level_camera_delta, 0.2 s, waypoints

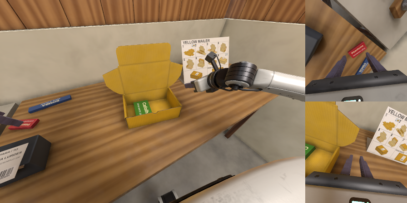R 200 302 462, -19 62 76, 91 -18 38, 28. L -603 342 262, -17 91 36, -91 -29 29, 79. Base. Head -19 43. Camera 430, 0 68 73, 100 0 0

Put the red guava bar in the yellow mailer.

R500500500500500500500 L497500508484524518500 B500500500
